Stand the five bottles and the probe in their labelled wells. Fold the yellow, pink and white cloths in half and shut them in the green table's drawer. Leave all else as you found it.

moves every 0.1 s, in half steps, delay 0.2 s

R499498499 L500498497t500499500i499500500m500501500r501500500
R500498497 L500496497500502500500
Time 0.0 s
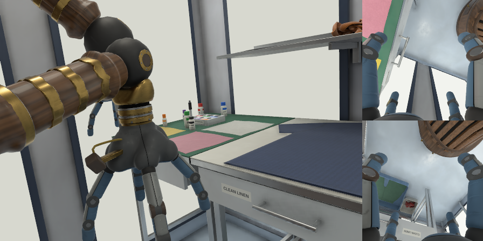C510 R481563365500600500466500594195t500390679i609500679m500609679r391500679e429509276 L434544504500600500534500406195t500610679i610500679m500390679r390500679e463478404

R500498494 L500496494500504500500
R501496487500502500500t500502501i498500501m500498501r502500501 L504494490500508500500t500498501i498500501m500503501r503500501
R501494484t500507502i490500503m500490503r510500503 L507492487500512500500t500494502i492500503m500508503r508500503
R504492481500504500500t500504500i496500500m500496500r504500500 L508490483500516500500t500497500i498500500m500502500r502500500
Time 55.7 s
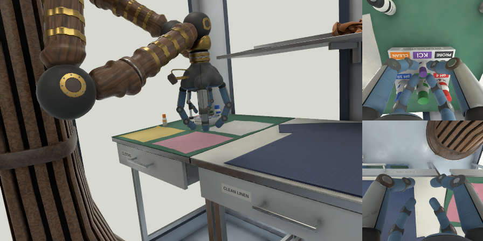C510 R515538450500600500507500600055t500463679i537500679m500537679r463500679e444502382 L518549618497600504400497507032t500525679i525500679m500474679r475500679e495461516

L466466504e504494496
L449476505t500501500i501500500m500499500r499500500e497502497
L431486507e492510500
L420496507i502500500r498500500e487518502
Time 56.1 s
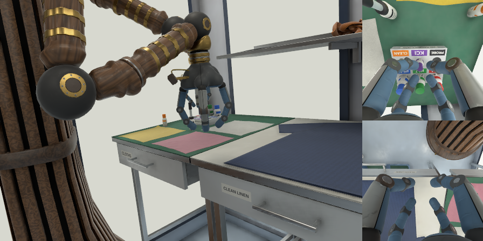C510 R515538450500600500507500600055t500463679i537500679m500537679r463500679e444502382 L513541619497600504400497507032t500525679i525500679m500474679r475500679e496460514

L414500507t500501500i501500500e486522506
L413500509t500501500i501500500m500499500e488520508
L413500509t500501500e486520509
L414500507t500501500i501500500m500498500r499500500e486520512
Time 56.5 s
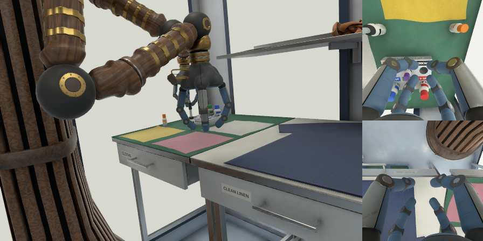C510 R514538450500600500507500600055t500463679i537500679m500537679r463500679e444502382 L496540621497600504400497507034t500527679i527500679m500474679r473500679e493464514

L414500507t500501500
L418502509
L427508508
L442514506t500501500i501500500r499500500
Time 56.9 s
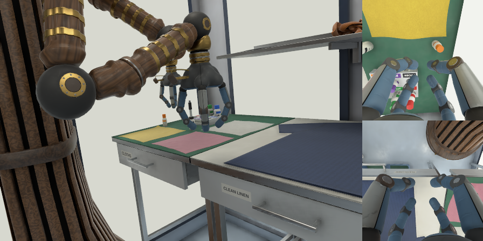C510 R515538450500600500507500600055t500463679i537500679m500537679r463500679e444502382 L477540622497600504400497507036t500528679i528500679m500472679r472500679e489469517

L462520506e492512512
L476522505e496506510
L489520503
L496514502
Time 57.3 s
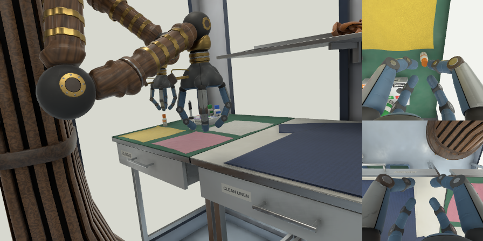C510 R514538450500600500507500600055t500463679i537500679m500537679r463500679e444503382 L467544624497600504400497507038t500529679i528500679m500472679r471500679e487472519

hold
L497500500
hold
hold
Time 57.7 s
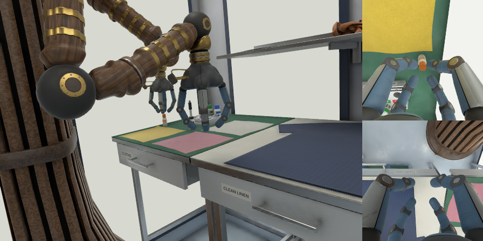C510 R515538450500600500507500600055t500463679i537500679m500537679r463500679e444502382 L466546624497600504400496507038t500529679i529500679m500472679r471500679e486473520

L497502500
L497506500
L499510499
L499514499
L497518500
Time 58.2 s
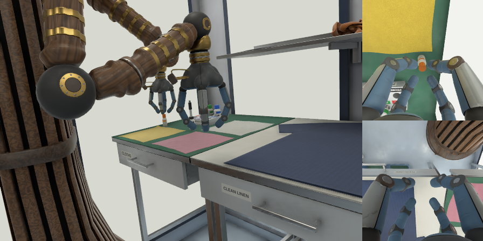C510 R515538450500600500507500600055t500463679i537500679m500537679r463500679e444502382 L466548624497600504400496507038t500529679i529500679m500472679r471500679e486473520

L497522500
L497522500
L497518500
L497510500
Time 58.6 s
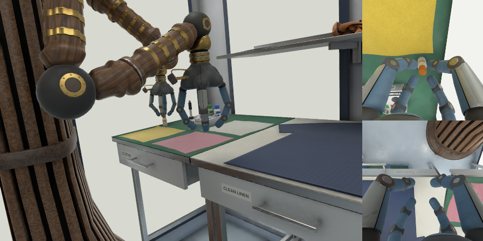C510 R515538450500600500507500600055t500463679i537500679m500537679r463500679e444502382 L465553625497600504400496507038t500529679i529500679m500472679r471500679e485475520

L499506499
hold
hold
hold
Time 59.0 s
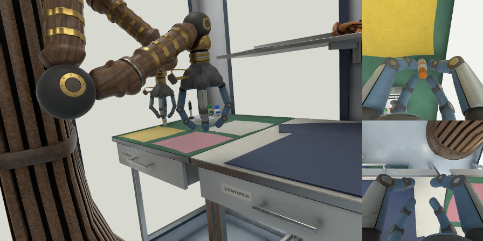C510 R515538450500600500507500600055t500463679i537500679m500537679r463500679e444502382 L465554624497600504400496507038t500529679i529500679m500472679r471500679e484475519

Lt500494500i494500500m500507500r506500500
Lt500489500i488500500m500512500r511500500
Lt500488500i487500500m500513500r513500500
Lt500498499i496500498m500504498r504500498
Lt500495498i492500496m500509496r508500496
Lt500492496i489500494m500512493r511500494
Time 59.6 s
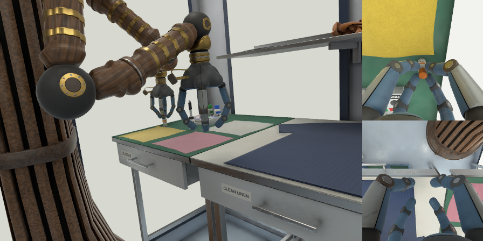C510 R515538450500600500507500600055t500463679i537500679m500537679r463500679e444502382 L465554624497600504400496507017t500518679i518500680m500482680r481500680e484475519

Lt500491496i489500495m500512494r512500495
hold
hold
L499494499
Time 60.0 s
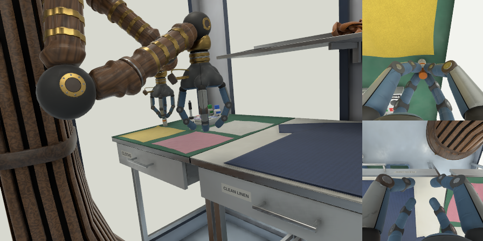C510 R515538450500600500507500600055t500463679i537500679m500537679r463500679e444502382 L465554624497600504400496507015t500517678i517500678m500483679r483500678e484475519

L499486499
L501474499e511488500
L504464498
L508456497
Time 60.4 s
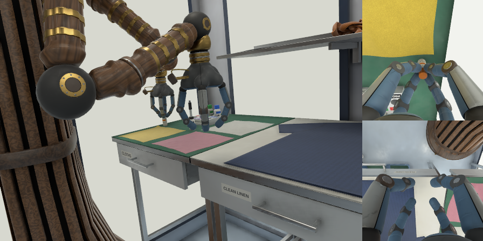C510 R515538450500600500507500600055t500463679i537500679m500537679r463500679e444502382 L465552624497600504400496507015t500517678i517500678m501483679r483500679e485474519

L510456495
L521460492
L536470487
L550480481e518474478
